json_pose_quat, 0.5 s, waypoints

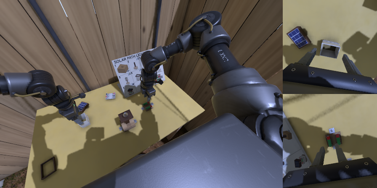R 477 -229 87, 0 0 -100, -100 -10 0, 34. L 512 213 89, 0 0 -100, -99 -15 0, 85. Base. Camera 120 -30 623, 58 -25 -77, -40 -92 0
{"right": {"position": [0.477, -0.229, 0.087], "rotation": [0.001, -0.740, 0.672, 0.001], "gripper": 0.034}, "left": {"position": [0.512, 0.213, 0.089], "rotation": [0.002, -0.760, 0.650, 0.000], "gripper": 0.085}, "base": [0.000, 0.000, 0.000]}

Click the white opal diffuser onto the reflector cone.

{"right": {"position": [0.476, -0.230, 0.087], "rotation": [0.001, -0.739, 0.674, 0.000]}, "left": {"position": [0.512, 0.213, 0.051], "rotation": [0.002, -0.757, 0.653, 0.003], "gripper": 0.045}}
